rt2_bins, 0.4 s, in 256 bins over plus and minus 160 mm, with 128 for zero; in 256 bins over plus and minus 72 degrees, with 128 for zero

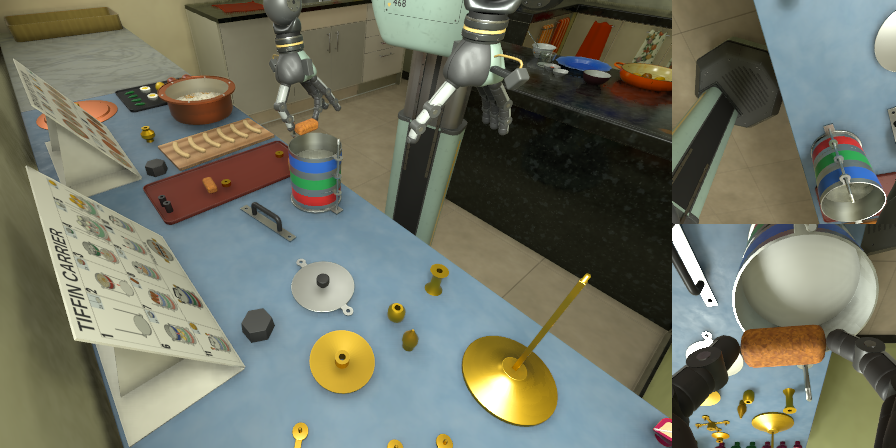R 440 -118 1096, 3 21 -98, -99 16 0, 58, tips 0 -39 145, 23 93 137, 0 36 146, -23 93 136. L 448 244 1182, -1 0 -100, 83 -56 0, 126, tips 0 85 139, 23 -84 140, 0 -84 140, -23 -84 140. Base. Camera 1028 399 1456, -61 -43 -67, -59 81 2

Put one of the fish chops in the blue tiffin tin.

0 116 138 102 127 128 127 168 128 128 128 128 128 128 128 128 128 128 128 128 128 128 128 128 128 128 0 128 128 128 128 128 128 128 128 128 128 128 128 128 128 128
